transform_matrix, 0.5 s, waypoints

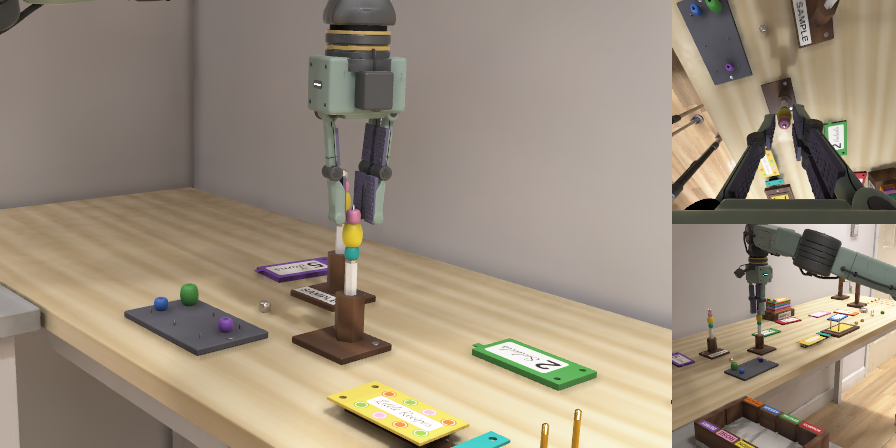R 758 -159 151, 0 0 -100, 72 -70 0, 22. Camera -115 -447 343, 92 32 -23, 34 -94 3
matrix: 0.696 0.718 0.000 0.758 0.718 -0.696 -0.002 -0.159 -0.002 0.001 -1.000 0.151; gripper: 0.022

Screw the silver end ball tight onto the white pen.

matrix: 0.629 0.778 0.000 0.766 0.778 -0.629 -0.002 -0.144 -0.002 0.001 -1.000 0.177; gripper: 0.026
